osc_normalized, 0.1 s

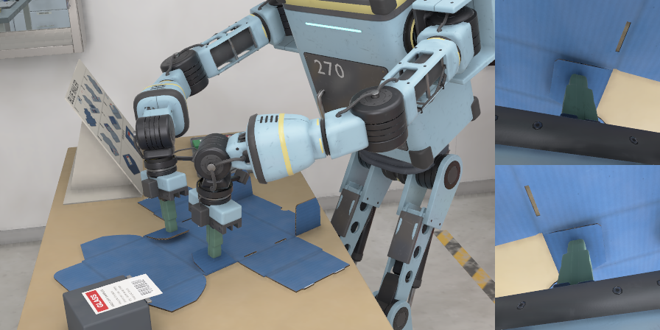R 589 -64 823, 0 12 -99, 2 99 12, 0. L 590 92 823, -1 -12 -99, 1 99 -12, 0. Base. Camera 1319 1111 1487, -59 -72 -36, -76 64 -5

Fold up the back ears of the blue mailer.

[0.000, 0.000, 0.000, 0.000, 0.000, 0.000, 1.00, 0.001, 0.005, -0.010, 0.000, 0.000, 0.000, 1.00, 0.000, 0.000, 0.000]
